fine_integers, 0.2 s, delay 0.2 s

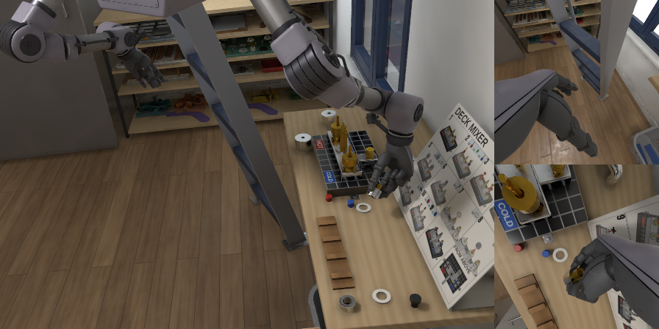R 130 -546 84, -73 20 -65, 62 -20 -76, 25, tips 14 27 124, 22 66 125, 5 66 125, -12 43 56, -28 40 51. L 158 250 219, 9 -53 -84, -70 -63 33, 96, tips 15 12 123, 26 -105 124, 5 -106 125, -16 -106 122, -40 -102 103. Base. Camera -828 -941 867, 63 54 -56, 60 -80 -10
12954,-54557,8432,-19142,-14114,6792,2474,1417,2652,12381,2217,6614,12544,500,6640,12481,-1176,4275,5569,-2772,4002,5051,15831,25003,21880,24391,-9709,4008,9600,1503,1198,12309,2592,-10544,12443,500,-10621,12529,-1612,-10633,12168,-3973,-10204,10317,0,0,0

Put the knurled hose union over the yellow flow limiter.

17183,-51643,10807,-13100,-20446,5739,993,1765,5285,11476,2122,5151,12107,500,5442,12037,-1169,4293,5574,-2753,4016,5035,15824,25002,21882,24388,-9709,4005,9600,1503,1198,12309,2592,-10542,12444,500,-10619,12530,-1611,-10633,12168,-3972,-10202,10318,8,-17,0
